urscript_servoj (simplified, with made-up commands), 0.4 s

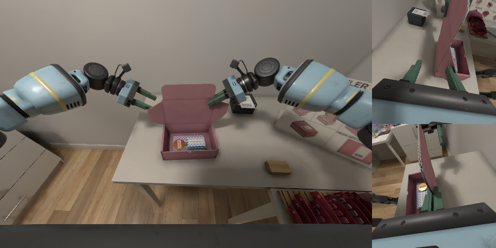R joints 112 39 -86 79 135 -60 -67, 592 -98 202, -1 82 -57, 100 3 2, 2. L joints 111 42 -89 73 139 -61 -75, 610 144 184, 2 -82 -57, -100 0 -3, 60. Torso joints 411. Base. Head 0 48. Camera 190 0 516, 67 0 -74, 0 -100 0
right: servoj([1.9470, 0.6863, -1.5060, 1.3714, 2.3506, -1.0408, -1.1651])
right: rq_move(249)
left: servoj([1.9454, 0.7283, -1.5594, 1.2826, 2.4263, -1.0650, -1.3027])
left: rq_move(116)
set_torso([0.411])
set_base([0.000, 0.000, 0.0000])
set_head([-0.0005, 0.8371])

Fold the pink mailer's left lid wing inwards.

right: servoj([1.9633, 0.6896, -1.5360, 1.3817, 2.3620, -1.0081, -1.1576])
right: rq_move(255)
left: servoj([1.9482, 0.7197, -1.5728, 1.4163, 2.3823, -0.9570, -1.2019])
left: rq_move(115)
set_base([0.000, 0.000, 0.0001])
